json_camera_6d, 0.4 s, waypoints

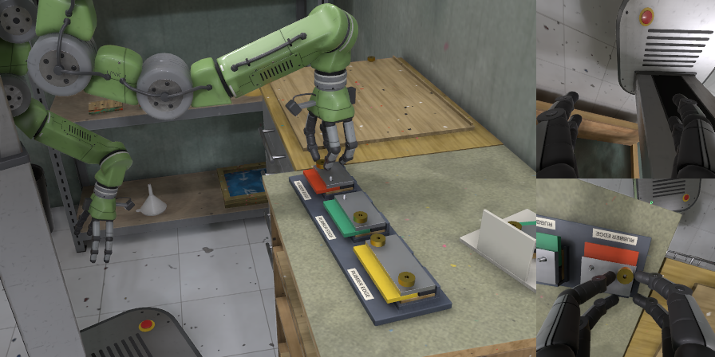R 122 -43 1134, 5 86 50, -45 -43 78, 26, tips 19 -21 147, 18 21 147, -18 18 146, -18 -18 146. L -479 178 1557, -31 91 27, 53 40 -74, 126, tips 18 74 147, 18 -74 147, -18 -74 147, -18 74 147. Base. Camera 1465, -5 -86 -50
{"right": {"position": [0.122, -0.043, 1.134], "rotation": [-0.892, 0.262, -0.369, -0.450, -0.429, 0.783], "gripper": 0.026, "thumb": [0.019, -0.021, 0.147], "index": [0.018, 0.021, 0.147], "middle": [-0.018, 0.018, 0.146], "ring": [-0.018, -0.018, 0.146]}, "left": {"position": [-0.479, 0.178, 1.557], "rotation": [0.787, 0.088, 0.610, 0.532, 0.404, -0.744], "gripper": 0.126, "thumb": [0.018, 0.074, 0.147], "index": [0.018, -0.074, 0.147], "middle": [-0.018, -0.074, 0.147], "ring": [-0.018, 0.074, 0.147]}, "base": [0.000, 0.000, 0.000]}

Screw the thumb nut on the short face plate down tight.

{"right": {"position": [0.109, -0.047, 1.142], "rotation": [-0.198, 0.505, -0.840, -0.979, -0.058, 0.195], "gripper": 0.026, "thumb": [0.019, -0.020, 0.147], "index": [0.018, 0.022, 0.146], "middle": [-0.018, 0.021, 0.146], "ring": [-0.018, -0.021, 0.146]}, "left": {"position": [-0.479, 0.178, 1.557], "rotation": [0.788, 0.088, 0.610, 0.532, 0.403, -0.745], "gripper": 0.126, "thumb": [0.018, 0.074, 0.147], "index": [0.018, -0.074, 0.147], "middle": [-0.018, -0.074, 0.147], "ring": [-0.018, 0.074, 0.147]}, "base": [0.001, 0.000, 0.000]}
